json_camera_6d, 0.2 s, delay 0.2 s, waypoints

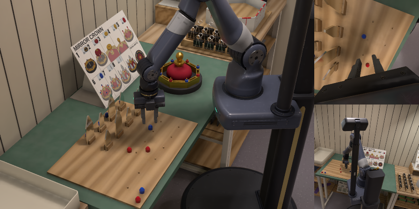R -28 58 1652, 1 80 60, 99 -8 9, 34. Base. Camera 1119, -1 -81 -59
{"arm": {"position": [-0.028, 0.058, 1.652], "rotation": [-0.119, -0.592, 0.797, 0.993, -0.079, 0.090], "gripper": 0.034}, "base": [0.000, 0.000, 0.000]}

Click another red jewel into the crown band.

{"arm": {"position": [-0.034, 0.095, 1.620], "rotation": [-0.162, -0.582, 0.797, 0.987, -0.104, 0.125], "gripper": 0.034}, "base": [0.001, 0.000, 0.000]}
